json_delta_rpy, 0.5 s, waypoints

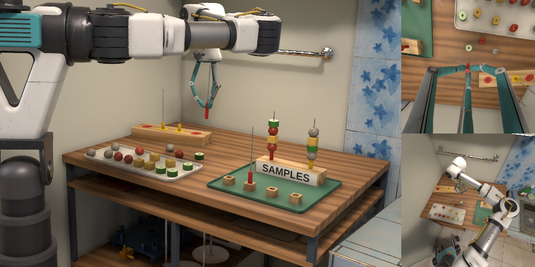R 536 -467 180, -1 1 -100, 88 47 -1, 8, tips 0 -12 199, 8 5 198, -8 5 198. Base. Camera -1043 -327 501, 96 -7 -26, -7 -100 2

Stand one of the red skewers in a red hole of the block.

{"arm": {"position": {"x": 153.9, "y": 23.8, "z": -14.1}, "rotation": {"roll": -0.2, "pitch": -0.5, "yaw": 3.2}, "grip": 0.00, "thumb": {"thumb_x": 0.0, "thumb_y": 6.6, "thumb_z": -1.9}, "index": {"index_x": -7.6, "index_y": -5.0, "index_z": -3.3}, "middle": {"middle_x": 7.7, "middle_y": -4.9, "middle_z": -3.3}}, "base": {"forward": 0.0, "left": 0.1, "turn_left": 0.0}}
